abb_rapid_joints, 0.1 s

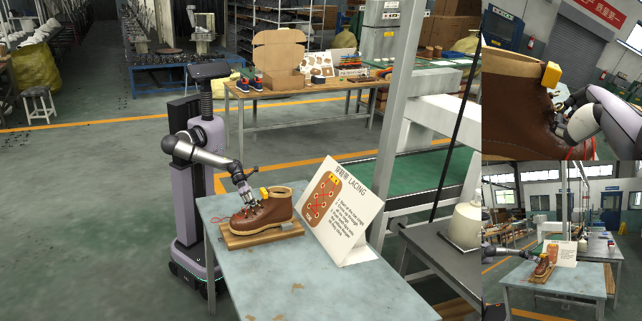R joints 128 54 42 111 -146 -64 135, 604 -254 136, 58 6 -81, 57 -74 35, 0, tips 15 33 90, 16 44 92, 6 37 57, -8 35 51. Torso joints 676. Base. Camera 1423 -1220 968, -61 66 -44, 74 68 -1
MoveAbsJ [127.8,53.9,41.5,111.1,-146.1,-64.2,134.7], vmax, fine, tool0;
g_MoveTo 0.0;
Set_thumb [14.7,32.7,90.4];
Set_index [15.9,43.8,91.9];
Set_middle [5.5,36.9,56.9];
Set_ring [-8.3,34.7,50.7];
Set_torso [676.3];
Set_base [0.0,0.0,0.0];

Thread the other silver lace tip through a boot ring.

MoveAbsJ [127.9,59.8,43.6,110.4,-142.8,-55.2,136.8], vmax, fine, tool0;
Set_thumb [15.2,34.5,89.1];
Set_index [16.6,40.6,90.1];
Set_middle [5.5,37.0,56.7];
Set_ring [-8.2,34.7,50.3];
Set_base [-0.1,-0.1,0.0];
